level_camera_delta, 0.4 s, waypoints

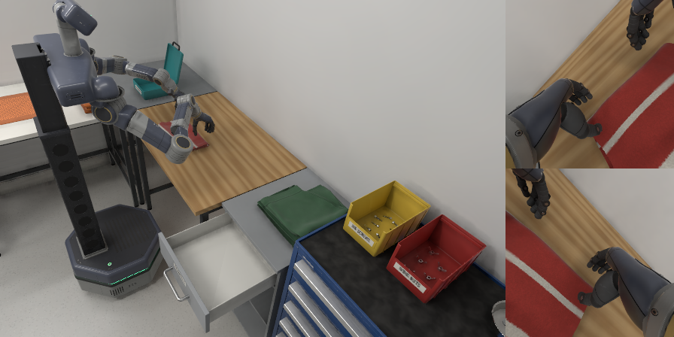R -189 987 1485, -7 100 -1, 69 6 72, 57, tips 15 11 124, 21 83 126, 4 83 125, -13 83 122, -28 86 109. L -298 986 1644, -3 100 -6, -94 -5 -34, 57, tips 15 -11 124, 21 -83 126, 4 -83 125, -13 -83 122, -27 -82 111. Base. Camera 1857, 5 63 77, 100 -8 0

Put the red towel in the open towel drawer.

R498544503501498501499t500499500i500499500m500500500r500499500l500500500 L503544497500500500501t500500500i500500500m500500500r500500500l499497498 B499500500
